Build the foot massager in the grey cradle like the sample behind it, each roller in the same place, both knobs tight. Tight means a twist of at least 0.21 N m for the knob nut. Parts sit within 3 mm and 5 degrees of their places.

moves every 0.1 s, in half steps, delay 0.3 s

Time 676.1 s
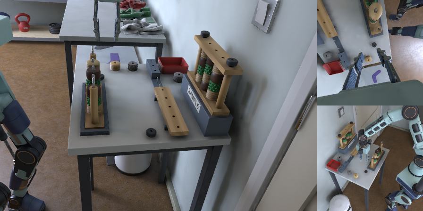C535 R462590483499600499402499478051e406466437

R510572564
R509570559
R506562543
R504544524
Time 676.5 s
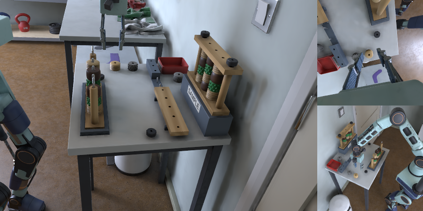C535 R465605498499600499402499478051e419477448

R502522510
R502508504
hold
hold
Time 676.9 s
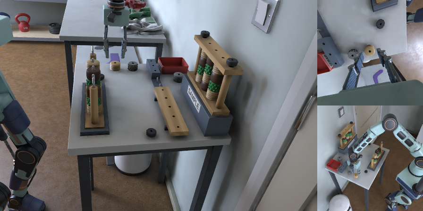C535 R466617506499600500402499478051e426486456

hold
R498520499
R500540497
R500546500
R502538501
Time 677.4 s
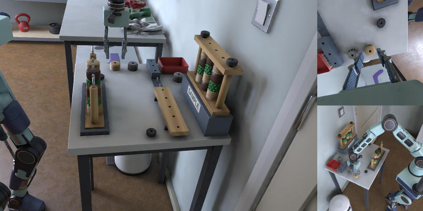C535 R466617506500600500402500478051e426487457

R498522499
R500506500
hold
R500500500500500500479
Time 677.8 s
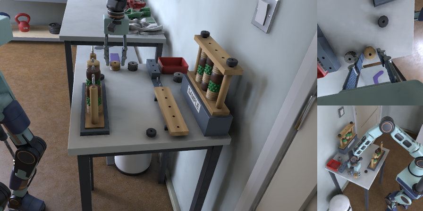C535 R466626506499600500402499478051e429492459

hold
hold
hold
hold
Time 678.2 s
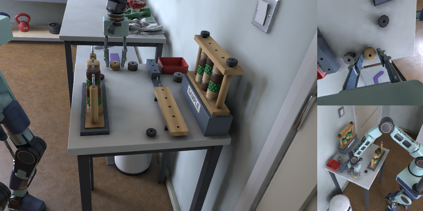C535 R466627506500600500402500478050e429492459

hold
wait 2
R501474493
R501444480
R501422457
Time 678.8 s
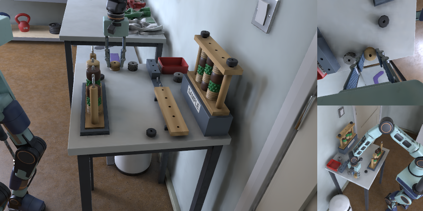C535 R466627506500600500402500478042e429492459

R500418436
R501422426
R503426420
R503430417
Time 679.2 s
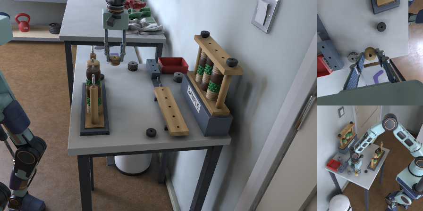C535 R466616501500600500402500478043e425485454

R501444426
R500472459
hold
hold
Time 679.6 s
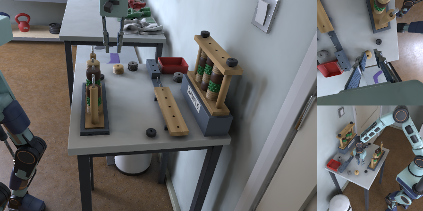C535 R466600485500600500402500478030e415473440

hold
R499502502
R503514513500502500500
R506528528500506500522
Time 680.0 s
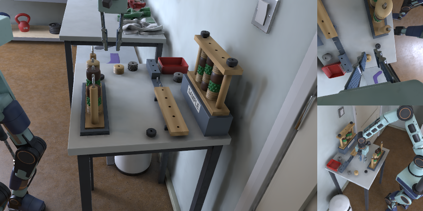C535 R466597480500600500402500478030e413471437

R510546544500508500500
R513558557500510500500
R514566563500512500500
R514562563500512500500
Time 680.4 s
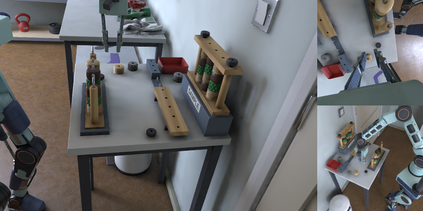C535 R467600482499600500402499480030e415473439

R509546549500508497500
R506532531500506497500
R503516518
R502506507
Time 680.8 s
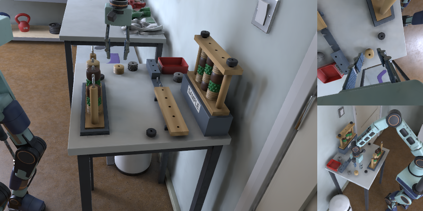C535 R470613495499600500401498489052e425483449

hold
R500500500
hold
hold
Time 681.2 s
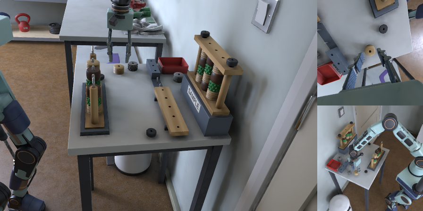C535 R471617500500600499400499491052e427487454

R500520500
R498540499
R500546500
R500536500
R498522499
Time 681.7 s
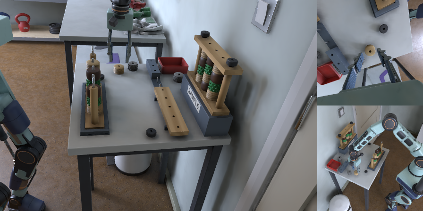C535 R471619500500600500400500491052e427488454

hold
hold
R500498500500500500478
R502500501
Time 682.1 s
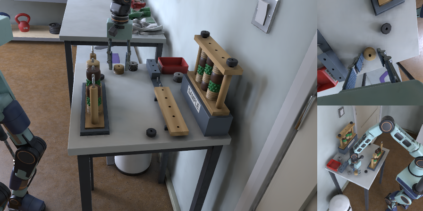C535 R471627500500600499400500491052e430492456

hold
hold
hold
hold
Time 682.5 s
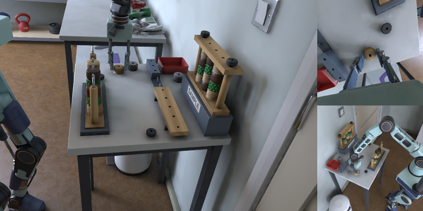C535 R471627500500600500400500491042e430492456

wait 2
R498474493
R498446483
R499426463500498500500
R498422442
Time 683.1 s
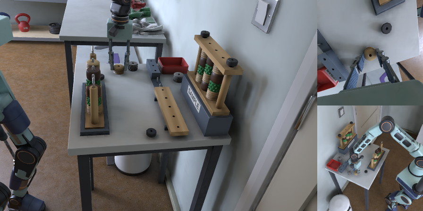C535 R471627500500600500400500491041e430492456

R496422432502496501500
R496424425
R497430421499496502500
R497436421499496502500
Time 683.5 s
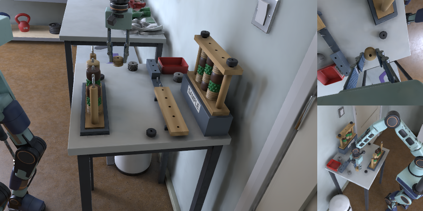C535 R470613492500600500400500490041e424482448

R498438413499496502500
R496446409499494502500
R497454405
R497462402499496502500
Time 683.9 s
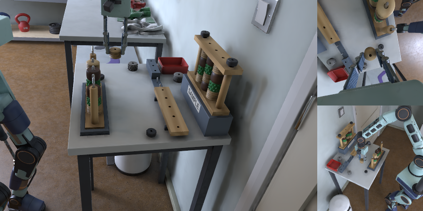C535 R470597476500600500401500487041e413471436

R495472401499494502500
R496480399499494502500
R496484397500496500500
R495488401498496499500
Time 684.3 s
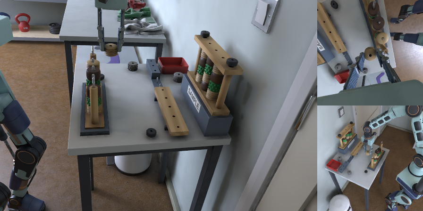C535 R469586455500600500401500484041e403465427

R496494425498496499500
R499498450
R500500474499498502500
R499500489
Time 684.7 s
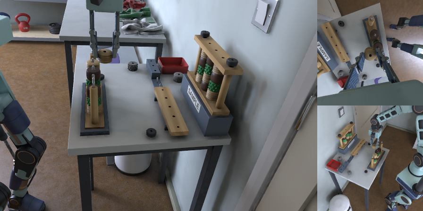C535 R468583433500600501402500480041e396462420

R500500497
hold
hold
R492502491
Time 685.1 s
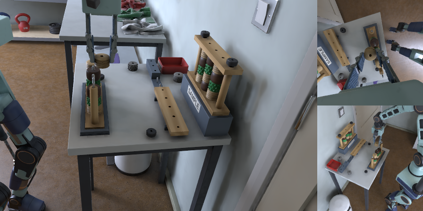C535 R467583426499600500402500478041e396463418

R481504482
R476508478
R479510478
R486514486
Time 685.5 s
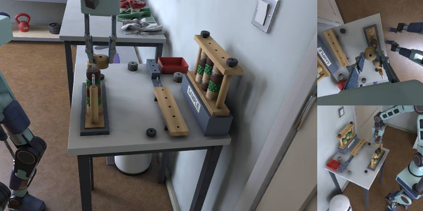C535 R466583425499600500402500478041e395462418

R493518492
R497522497
R500526500
R500534500
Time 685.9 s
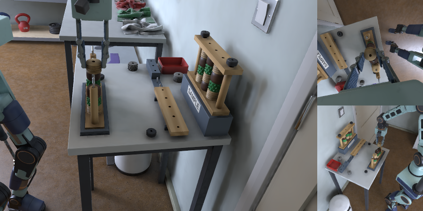C535 R462585421500600500402500478041e393461417

R500542500
R500542500
R500534500500500500512
R500520500
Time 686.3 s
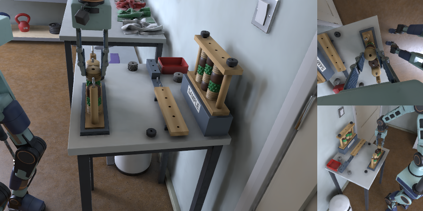C535 R462592421499600500402499478041e396463415

R500508500
hold
hold
hold
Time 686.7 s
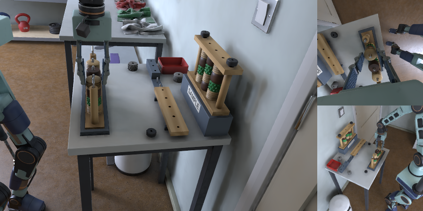C535 R462598421499600500402499478052e401466414

R500472500
R504446501
R519440505
R541458510500500500518
R571484517
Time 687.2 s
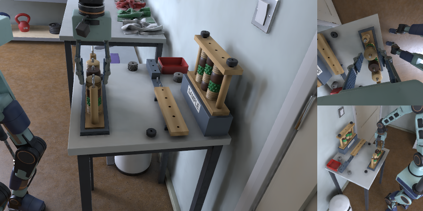C535 R462597421499600500402499478053e399465414

R592506523
R602524526
R604534525
R601544525
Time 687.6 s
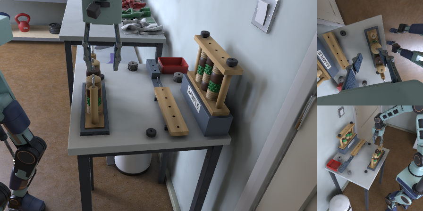C535 R471587423500600500402500478066e400466415

R596552521
R593560521
R590566522
R586572521
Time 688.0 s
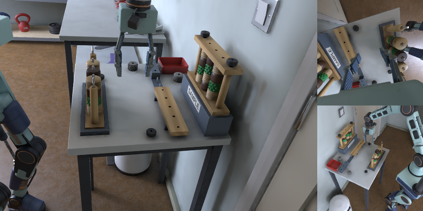C535 R493594428498600500402499478072e419479415

R582572520
R563562515
R541546510
R522526505
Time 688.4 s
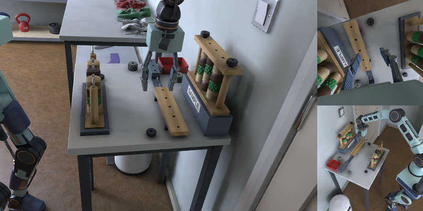C535 R512608433498600500402498479072e436500419

hold
R503500500
hold
hold
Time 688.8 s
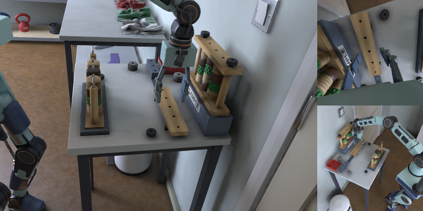C535 R522618435498600500402499478072e443514423

R501522498
R501542498
R502548501
R502538501
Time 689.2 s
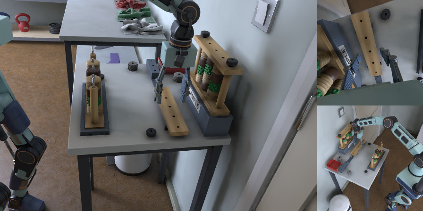C535 R523619435500600500402500478072e443514423

R500522500
R500508500
hold
R500500500500500500472
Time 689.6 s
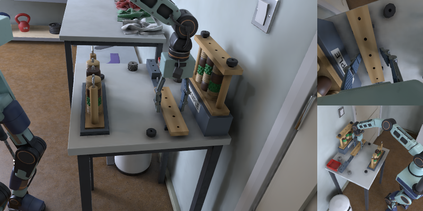C535 R523628435499600500402499479072e444520423

hold
hold
hold
hold
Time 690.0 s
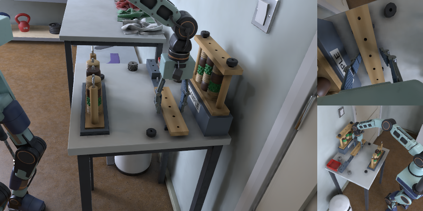C535 R523628435499600500402500479065e444520423

hold
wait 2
R496476499
R490448500
R474422500
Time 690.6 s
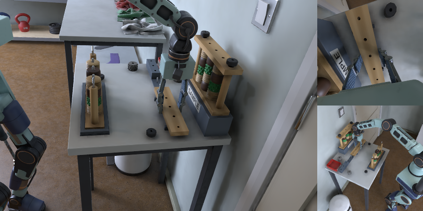C535 R523628435499600500402499479055e444520423

R457416499
R443418497
R432424499
R424432498
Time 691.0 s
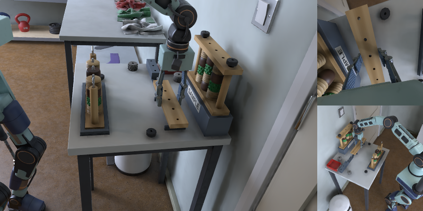C535 R520619435500600500402500478055e441511422

R420436497
R419440499
R414444498
R412450498
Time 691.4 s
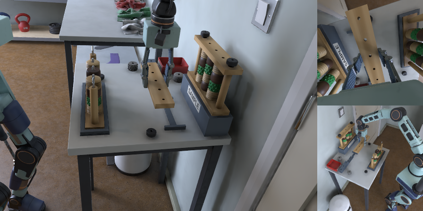C535 R506602434501600500402500478055e430490419

R409456498
R407464497
R406472499
R406480499
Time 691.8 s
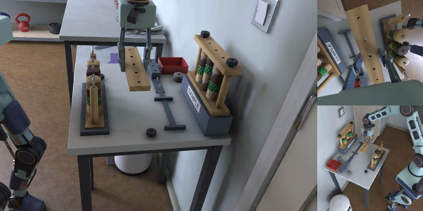C535 R488590434501600500402501478055e414474418

R416488499
R443502500
R472510500
R488510498
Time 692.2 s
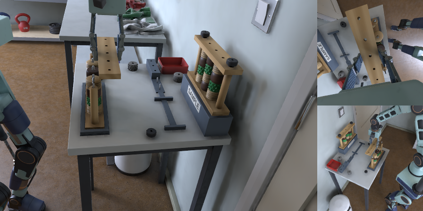C535 R467584434500600500402500478055e397462421

R496504499
R498502499
hold
R500500500
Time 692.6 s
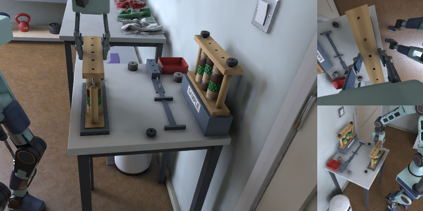C535 R459585434500600500402500478055e392460422

hold
hold
R500500500
R502504501
R500506503
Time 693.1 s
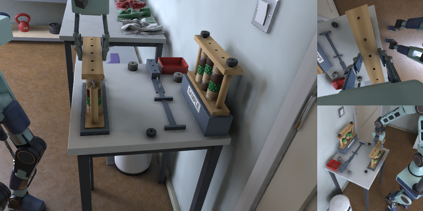C535 R459586434499600500402499478055e392460422

R502508501
R500510500
R500510500
R500510500
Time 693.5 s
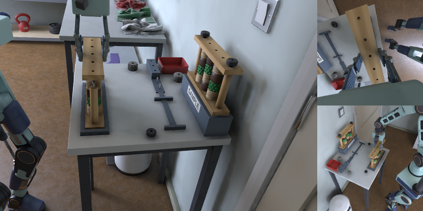C535 R459587434499600500402499478055e392460422

R500510500
R500512500
R499510502
R499510502
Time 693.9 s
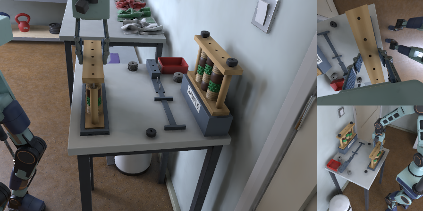C535 R459589434499600500402499478055e394461422

R500510500
R501508498
R500500500
hold
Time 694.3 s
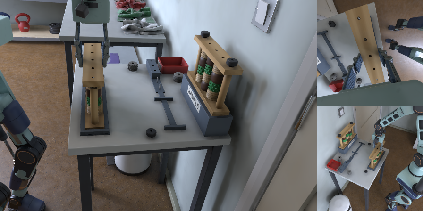C535 R459592434499600500402499478055e396462421

hold
hold
hold
hold
R503500500
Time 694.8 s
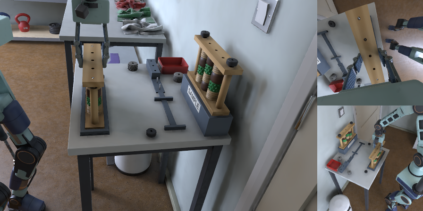C535 R459592434499600500402499478055e396462421

R503502500
R502502501
R499500502
R496498502
R496498499
hold
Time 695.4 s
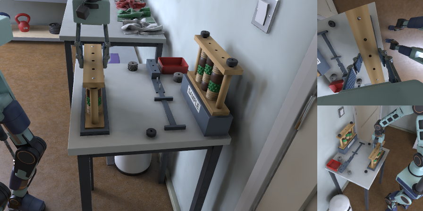C535 R459592434499600500402499478055e396462421

R500500497
hold
R503500497
R503498500
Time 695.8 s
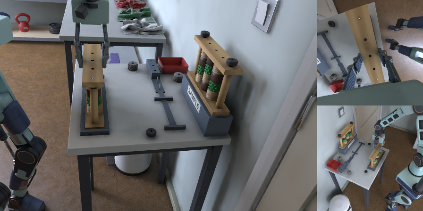C535 R459592434500600500402500479055e396462421

R500498503
hold
hold
hold
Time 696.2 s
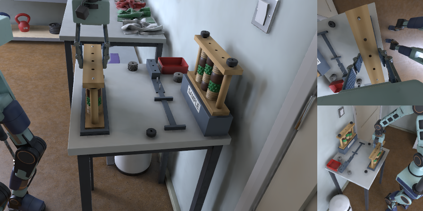C535 R459592434499600500402499478055e396462421

R500500500
R500504500
R500508500
R500508500
R500508500
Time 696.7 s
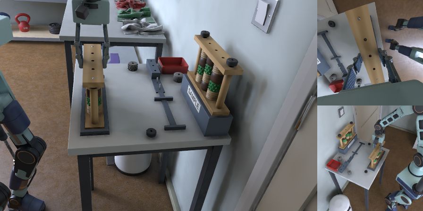C535 R459592434499600500402500478055e396462421

R500508500
R500508500
R500506500
hold
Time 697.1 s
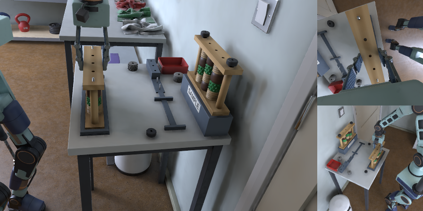C535 R459594434499600500402499478055e397463421

R500500500
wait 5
R500500500500500500517
hold
hold
